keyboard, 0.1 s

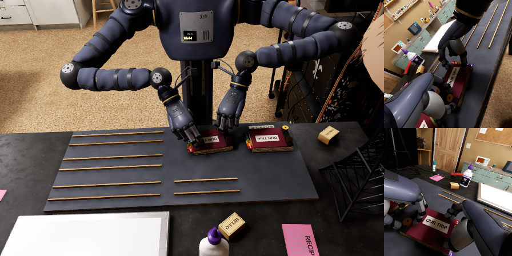R -4 678 698, 43 90 -2, 15 -9 -98, 46, tips 15 17 124, 23 78 125, 6 78 125, -10 40 66, -22 40 59. L 89 676 740, 0 100 0, 51 0 86, 22, tips 15 -28 124, 24 -65 125, 6 -66 126, -10 -40 66, -22 -39 60. Base. Camera 1491, -2 68 74, 100 4 0

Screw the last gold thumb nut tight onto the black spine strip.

R> z4 L> x5 thumb 0 -4 0 index 0 4 1 middle 0 4 0
